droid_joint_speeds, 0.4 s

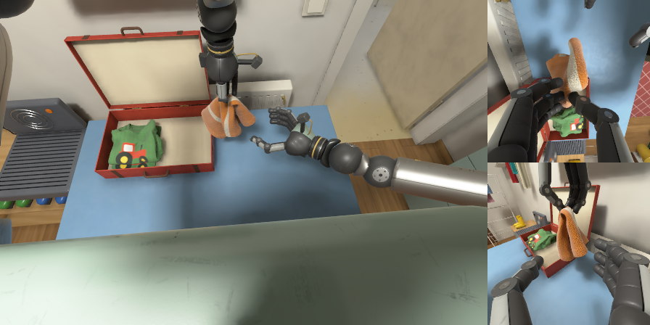R joints 25 68 -73 124 13 -2 138, 481 -101 273, 62 75 -24, 77 -64 -1, 81, tips 0 -50 145, 23 47 147, 0 48 146, -23 48 147. L joints 106 6 -112 80 -72 20 154, 567 9 322, 0 0 -100, -98 17 0, 4, tips 0 8 144, 23 -18 147, 0 -13 146, -23 -18 147. Torso joints 818. Base. Head -5 64. Camera 117 -7 803, 44 -4 -90, -8 -100 0

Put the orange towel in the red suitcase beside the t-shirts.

[0.08, -0.11, -0.09, -0.06, 0.08, -0.10, -0.06, 0.28, 0.000, -0.014, 0.000, 0.000, 0.017, 0.000, 0.000, 0.015, -0.002, 0.000, 0.015, 0.000, -0.01, 0.00, 0.00, 0.00, 0.00, 0.00, 0.00, 1.00, 0.000, 0.000, 0.000, 0.000, 0.000, 0.000, 0.000, 0.000, 0.000, 0.000, 0.000, 0.000, 0.003, 0.000, 0.000, 0.000, 0.00, 0.00]
